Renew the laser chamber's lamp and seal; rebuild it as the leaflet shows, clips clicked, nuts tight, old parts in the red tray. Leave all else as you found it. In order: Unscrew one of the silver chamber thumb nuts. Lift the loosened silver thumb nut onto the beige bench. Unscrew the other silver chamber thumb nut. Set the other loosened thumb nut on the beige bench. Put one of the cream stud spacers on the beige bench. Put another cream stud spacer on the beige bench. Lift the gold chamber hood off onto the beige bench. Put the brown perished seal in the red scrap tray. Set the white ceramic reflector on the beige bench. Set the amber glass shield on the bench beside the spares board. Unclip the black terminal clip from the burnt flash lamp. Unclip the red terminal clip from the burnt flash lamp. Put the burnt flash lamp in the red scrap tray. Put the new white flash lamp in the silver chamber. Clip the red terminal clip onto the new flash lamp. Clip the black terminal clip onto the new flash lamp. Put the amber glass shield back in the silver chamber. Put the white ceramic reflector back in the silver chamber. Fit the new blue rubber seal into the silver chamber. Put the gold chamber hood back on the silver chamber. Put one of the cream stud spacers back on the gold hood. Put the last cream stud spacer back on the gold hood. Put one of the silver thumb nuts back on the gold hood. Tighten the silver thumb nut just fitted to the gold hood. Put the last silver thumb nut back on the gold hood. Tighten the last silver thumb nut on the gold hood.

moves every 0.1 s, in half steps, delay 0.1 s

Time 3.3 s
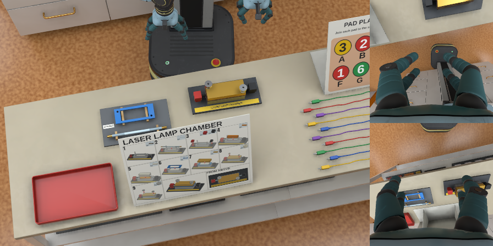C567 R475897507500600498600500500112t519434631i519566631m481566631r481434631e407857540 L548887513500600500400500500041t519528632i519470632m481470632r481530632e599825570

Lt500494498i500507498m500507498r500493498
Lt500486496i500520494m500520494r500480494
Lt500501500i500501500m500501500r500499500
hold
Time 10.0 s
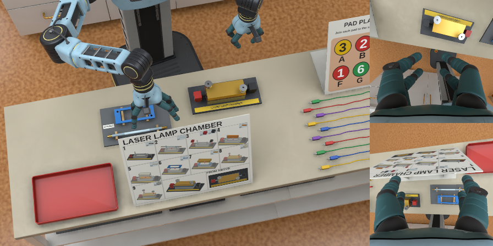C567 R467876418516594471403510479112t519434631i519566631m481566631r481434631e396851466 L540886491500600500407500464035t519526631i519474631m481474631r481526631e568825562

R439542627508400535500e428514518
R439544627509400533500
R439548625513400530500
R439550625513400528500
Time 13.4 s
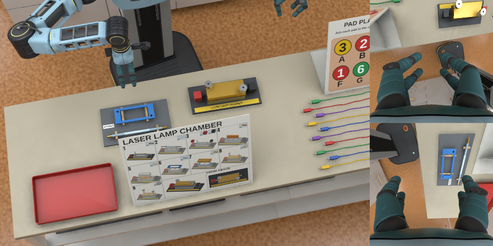C567 R441898471500600500516500401112t519434631i519566631m481566631r481434631e367862476 L577885518485597482401485501035t519526631i519474631m481474631r481526631e577849601

L446544476485588505500e533590456
L431534464484594501500e530580436
Re500498502 L426524457485598494500e528564421
Re500498502 L422512456486598488500e523542413
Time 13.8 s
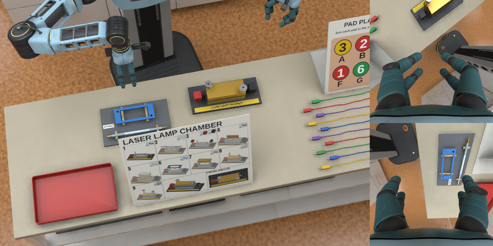C567 R441898471500600500516500401112t519434631i519566631m481566631r481434631e367862476 L568892514473595484415484550035t519526631i519474631m481474631r481526631e581863597

Re500498502 L424504457487596484500e518520410
Re500502500 L427496461490592477500e512498411
Re502502500 L436490468494586475500e506484414
L445486472496578472500e502472423
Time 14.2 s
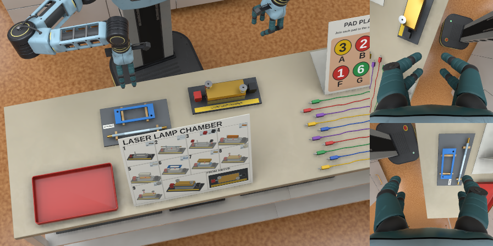C567 R441898471500600500516500401112t519434631i519566631m481566631r481434631e367862476 L556893507476597492452495588035t519526631i519474631m481474631r481526631e585869582

L456486479498570472500e497462434
L465486485498560472500e495464446
L474486490500550474500e493460455
L481488493500540478500e492466463
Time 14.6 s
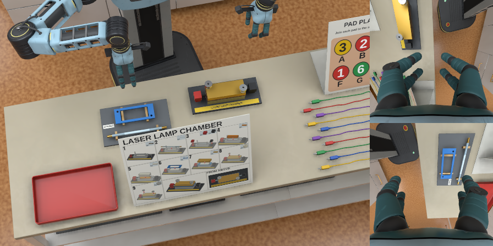C567 R441898471500600500516500401112t519434631i519566631m481566631r481434631e367862476 L549891504490599498490501599035t519526631i519474631m481474631r481526631e585864571

L487490496501530482500e494474473
L492492499502520488500e495480483
Le496488488
hold
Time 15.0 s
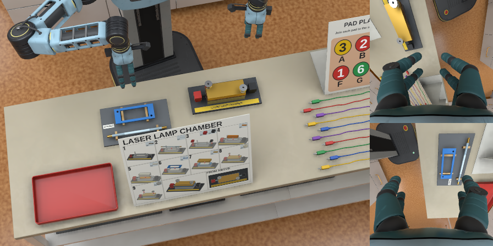C567 R441898471500600500516500401112t519434631i519566631m481566631r481434631e367862476 L547889503500600500508500600035t519526631i519474631m481474631r481526631e584858566

hold
hold
R498500502 L500502502
R498510502e500508500 L500510502e500514500
R498526502e500524500 L498526502e500528498
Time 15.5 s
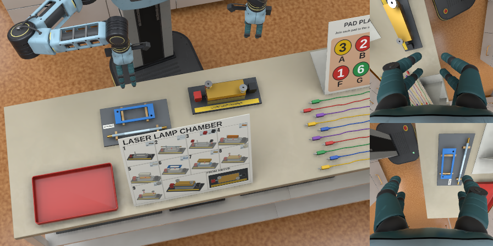C567 R441898471500600500516500401112t519434631i519566631m481566631r481434631e367862476 L548889503500600500508500600035t519526631i519474631m481474631r481526631e584858565

R498544502e500542500 L498544502e500546498
R500560500e500556500 L498560500e500556500
R500570500e500562500 L500568500e500564502
R498568502e500562500 L500566502e500564500
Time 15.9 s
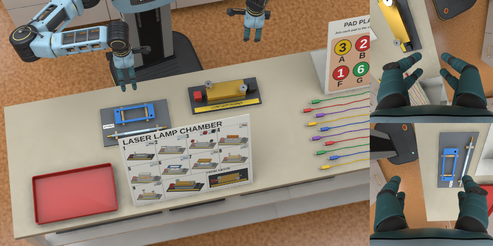C567 R441907471500600500516500401112t519434631i519566631m481566631r481434631e367870476 L547898503500600500508500600035t519526631i519474631m481474631r481526631e584867566

R498564502e500562500 L500562502e500562500
R498560502e500562500 L498560502e500562500
R498556502e502560500 L498558502e500560498
R498548502e502556498 L498550502e500558498
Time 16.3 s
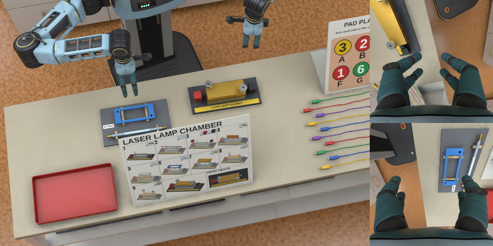C567 R441918471500600500516500401112t519434631i519566631m481566631r481434631e367880476 L548909503500600500508500600035t519526631i519474631m481474631r481526631e584877566

R500532502e504542497 L498532502e499542496
hold
hold
hold
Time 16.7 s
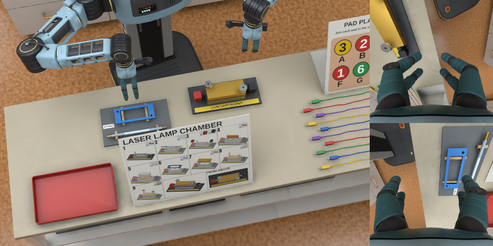C567 R441922471500600500516500401112t519434631i519566631m481566631r481434631e367885476 L547913503500600500508500600035t519526631i519474631m481474631r481526631e584882565

hold
L499502484498502500500
R498500500 L500502464498504500500
L499504429498508500500
L499506403500508500500
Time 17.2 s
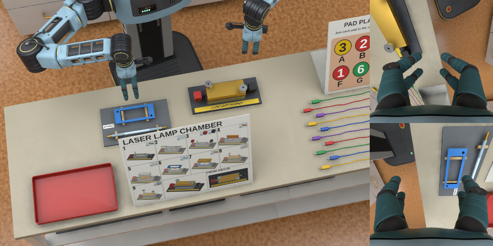C567 R441922471500600500516500401112t519434631i519566631m481566631r481434631e367885476 L548913499500600500509500600035t519526631i519474631m481474631r481526631e583882564

L499506383500510500500
L498506377500510498500
L499506391498510498500
L498506413498510498500
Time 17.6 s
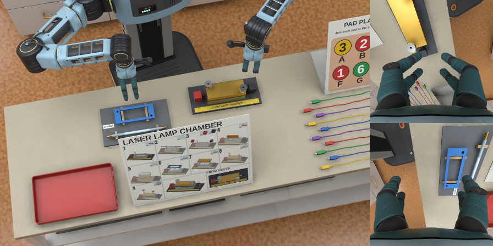C567 R441922471500600500516500401112t519434631i519566631m481566631r481434631e367885476 L548914480499600501515499599035t519526631i519474631m481474631r481526631e579881549

L498504439496508499500
L500502460496508499500
L500500476
hold
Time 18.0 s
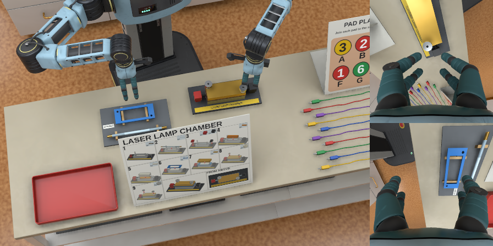C567 R441922471500600500516500401112t519434631i519566631m481566631r481434631e367885476 L547915470500600500519500598035t519526631i519474631m481474631r481526631e574880539

L501498494
hold
hold
hold
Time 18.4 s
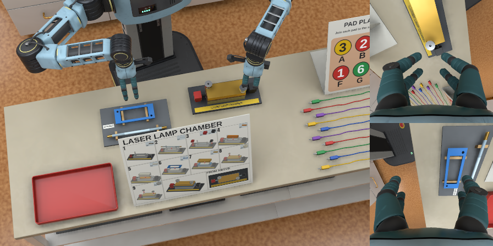C567 R441922471500600500516500401112t519434631i519566631m481566631r481434631e367885476 L548915468500600500520500598035t519526631i519474631m481474631r481526631e573880538

L498500502
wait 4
L501500504
hold
hold
hold
L500514500e497496496
L500530498502498500500e500506500
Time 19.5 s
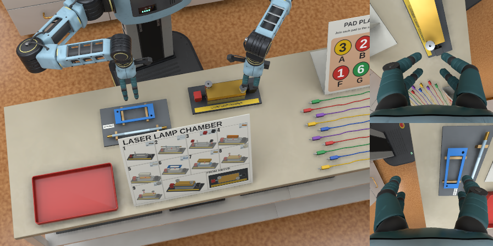C567 R441922471500600500516500401112t519434631i519566631m481566631r481434631e367885476 L548915469500600500520500598035t519526631i519474631m481474631r481526631e573880538

L498556498
L498574500
L498576502
L500564502
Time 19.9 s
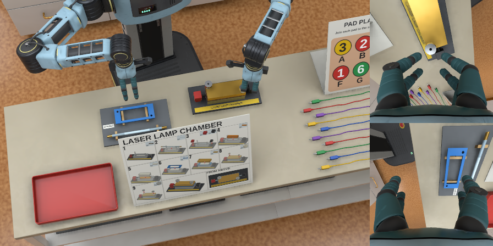C567 R441922471500600500516500401112t519434631i519566631m481566631r481434631e367886476 L547924468500600501519499598035t519526631i519474631m481474631r481526631e574883538

L500546502
L500530502
L498518502
L498510502
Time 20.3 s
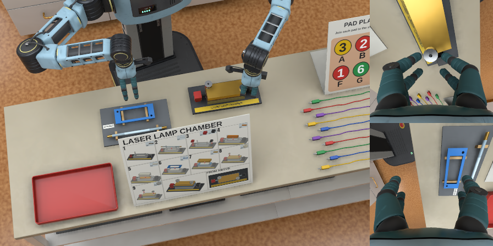C567 R441922471500600500516500401112t519434631i519566631m481566631r481434631e367886476 L547932468500600501519499598035t519526631i519474631m481474631r481526631e575886539

hold
L500502502
hold
hold
hold
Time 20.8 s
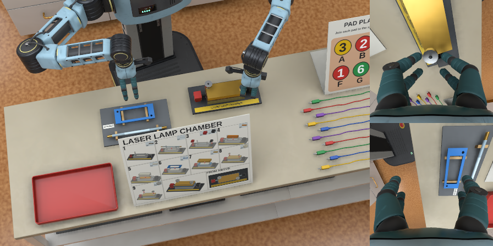C567 R441922471500600500516500401112t519434631i519566631m481566631r481434631e367886476 L548933468500600501519499598035t519526631i519474631m481474631r481526631e575887539

Lt500488500i500512500m500512500r500488500
L498498502498498500500
L498498502498496500500t500496499i500504499m500504499r500496499
L498498502498492500500t500494496i500514494m500511495r500489495
L501500504500482500500t500482491i500531484m500526486r500474486
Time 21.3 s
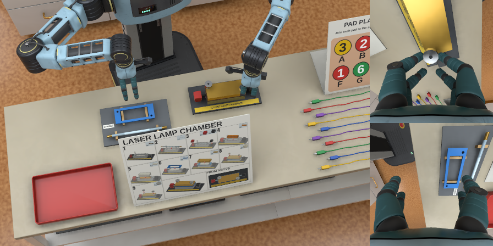C567 R441922471500600500516500401112t519434631i519566631m481566631r481434631e367886476 L547933468500600500518500598024t519519632i519479632m481483631r481517631e575887539

L499498506500468500500t500472485i500543472m500537474r500463474
L498498512500430500500i500541473m500528480r500472480
L497496519500394500500t500471485i500543472m500527481r500473481
L494496523500364500500e506492511
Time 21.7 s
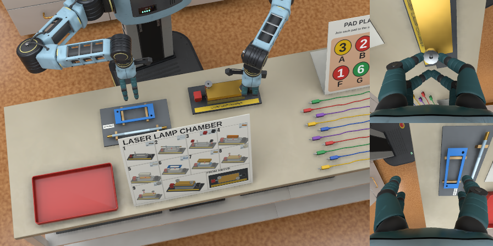C567 R441922471500600500516500401112t519434631i519566631m481566631r481434631e367886476 L547933469500600500501500600020t518518630i519481631m481495625r481505625e575887540

L489496522500352500500
L485496521500348500500
L481496517500348500500
R500500502 L478498512500348500500
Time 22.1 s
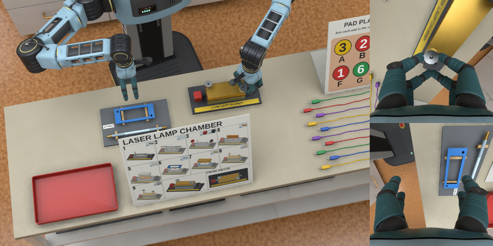C567 R441922471500600500516500401112t519434631i519566631m481566631r481434631e367886476 L546933473501600500422500563020t518518630i519482631m481495626r481505626e577886542

L477498506500348500500
L478496502500348500500e495492493
L477496496498346500500e492488489
L480496491498346500500e490486485
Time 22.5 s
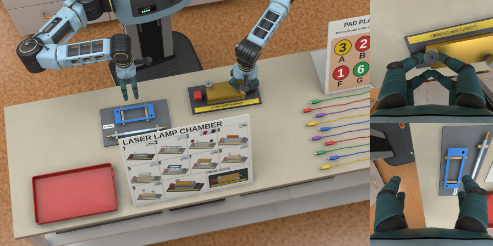C567 R441922471500600500516500401112t519434631i519566631m481566631r481434631e367886476 L542933474501600501400501493020t518518630i519482631m481495626r481505626e576886541

L482496487498346500500
L487496484500348500500
L491498481500348500500
L497498478500348500500
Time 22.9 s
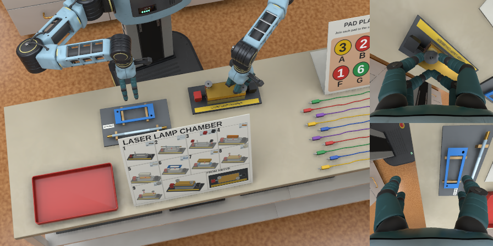C567 R441922471500600500516500401112t519434631i519566631m481566631r481434631e367886476 L539933471500600500441500420020t518518630i519482631m481495626r481505626e574884539

L500498478498346500500
L507496479498346500500e487488484
L511496480500346498500
L516496483500348498500
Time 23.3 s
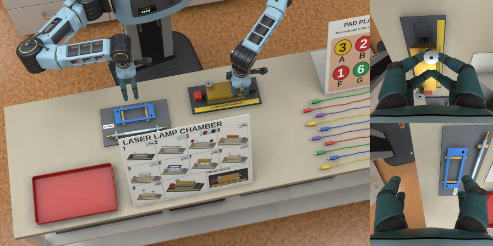C567 R441922471500600500516500401112t519434631i519566631m481566631r481434631e367886476 L538933467499600500523500403020t518518630i519482631m481495626r481505626e572883536

L520498487500348498500
L523496492500348500500
L524496496500348500500
L525496502500348500500
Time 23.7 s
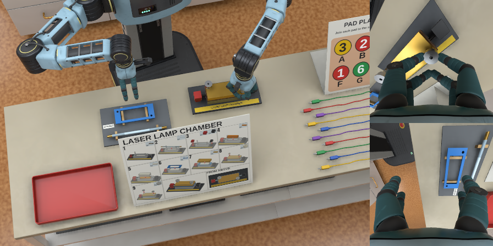C567 R441922471500600500516500401112t519434631i519566631m481566631r481434631e367886476 L541933464500600500593500464020t518518630i519481631m481495626r481505626e571882535

L525496506500348500500e503490508
L524496512500348500500e506488511
L521496515500354500500
L514498514502396500500
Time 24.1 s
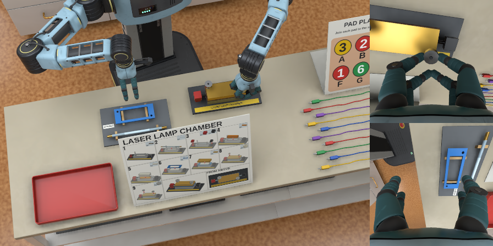C567 R441922471500600500516500401112t519434631i519566631m481566631r481434631e367886476 L544933464500600500593501538020t518518630i519481631m481495626r481505626e572881536

L508498509502442500500i499543470m500527480r500473480
hold
hold
hold
